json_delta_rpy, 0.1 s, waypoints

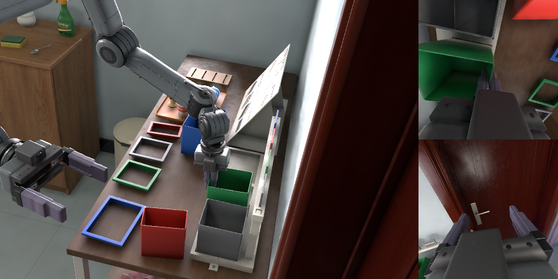R 438 -246 1286, 100 0 -4, 0 -100 0, 94. L 453 284 896, 7 -4 -100, -97 -23 -6, 7. Base. Camera 815 -651 1797, -30 75 -59, 90 44 9

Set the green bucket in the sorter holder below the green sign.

{"right": {"position": {"x": -0.1, "y": -0.1, "z": -0.7}}, "left": {"position": {"x": 5.2, "y": -3.1, "z": -9.0}, "rotation": {"roll": 2.6, "pitch": 3.1, "yaw": 0.0}, "grip": 0.00}, "base": {"forward": 0.1, "left": -0.3, "turn_left": 0.0}}
